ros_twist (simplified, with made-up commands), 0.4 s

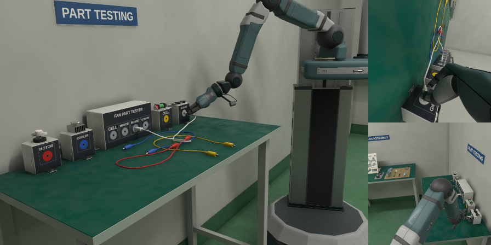R 328 -588 850, -23 -77 -59, 96 -28 -1, 2, tips 17 35 125, 16 59 126, 7 45 62. Base. Camera 1696 -250 1148, -94 -25 -24, -25 97 -3

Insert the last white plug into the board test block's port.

twist: {linear: {x: -0.002, y: -0.006, z: 0.000}, angular: {x: 0.00, y: 0.00, z: 0.00}}
gripper: {position: 0.000}
thumb: {thumb_x: -0.006, thumb_y: 0.003, thumb_z: -0.002}
index: {index_x: 0.000, index_y: 0.000, index_z: 0.000}
middle: {middle_x: 0.000, middle_y: 0.000, middle_z: 0.000}
cmd_vel: {linear: {x: 0.000, y: 0.000}, angular: {z: 0.000}}
